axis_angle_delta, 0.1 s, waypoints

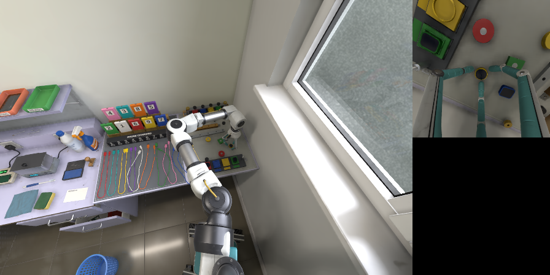R -38 -683 14, 0 0 -100, 35 -94 0, 42, tips 0 -27 200, 24 14 199, -24 14 199. Base. Head -84 56. Camera 80 -82 997, 6 -55 -83, -99 -11 0

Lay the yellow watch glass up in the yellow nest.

position: 0.0 0.0 0.0; rotation: 0.64 -0.08 -0.76 0.4; gripper: 3.3; thumb: 0.0 0.6 0.0; index: -0.4 -0.2 0.0; middle: 0.4 -0.2 0.0
base: 0.0 0.0 0.0
head: 0.9 0.0
